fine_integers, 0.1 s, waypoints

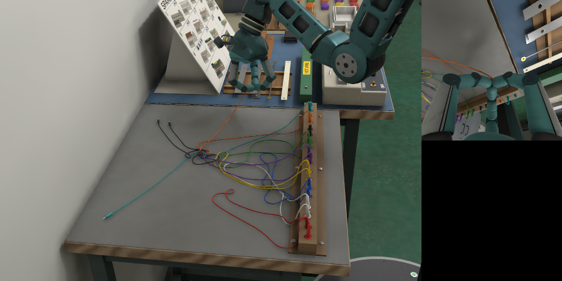R 398 -174 81, -12 -1 -99, -85 -52 11, 3, tips 0 -10 136, 9 5 137, -8 4 136. Base. Camera 292 978 677, 16 -83 -54, -99 -16 -6
39757,-17354,8129,26750,-15039,-1578,260,0,-973,13633,885,511,13671,-767,443,13592,0,0,0

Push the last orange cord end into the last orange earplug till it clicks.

35587,-14935,8244,23984,-20607,-5696,0,0,-477,13319,174,162,13159,-182,151,13137,18,0,-1
